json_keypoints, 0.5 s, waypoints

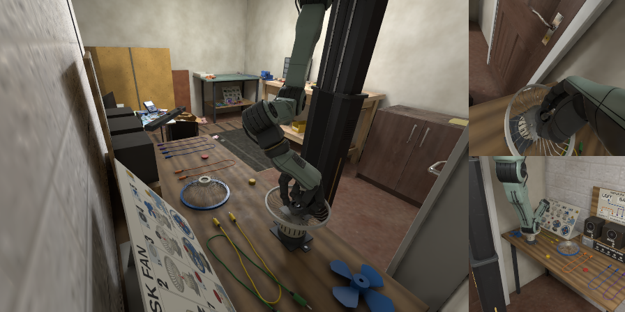R 341 454 919, 0 0 -100, -71 71 0, 34, tips 20 29 148, 31 82 149, 8 82 149, -14 51 68. Camera 653 840 1301, -27 -85 -46, -96 29 3
{"arm": {"points": [341.6, 453.9, 1039.2, 360.7, 434.7, 919.2, 322.2, 473.0, 919.2], "thumb": [20.0, 28.7, 148.4], "index": [30.8, 82.4, 149.5], "middle": [8.2, 81.9, 149.4], "ring": [-13.8, 51.4, 67.5]}}

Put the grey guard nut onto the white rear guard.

{"arm": {"points": [341.3, 453.9, 1035.7, 349.4, 435.9, 915.7, 332.5, 471.7, 915.7], "thumb": [20.9, 41.8, 145.4], "index": [29.9, 76.1, 148.3], "middle": [8.1, 75.5, 147.5], "ring": [-13.7, 51.1, 67.3]}}
